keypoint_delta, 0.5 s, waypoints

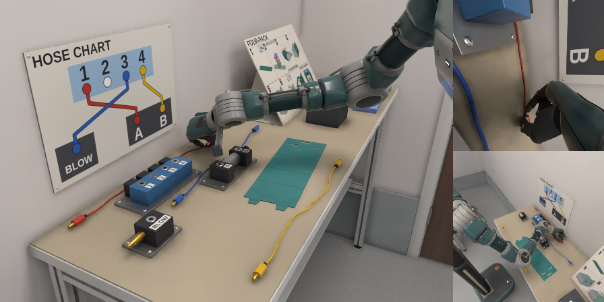R -60 475 1049, 18 75 63, -96 0 27, 5, tips 15 33 122, 16 62 124, 7 43 70, -10 40 62, -21 40 56. Base. Camera 488, 0 43 90, 100 0 0

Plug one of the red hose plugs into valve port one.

R492502505521499491510499501t500495502i499504501m500500501r500500501l500500502 B500500500
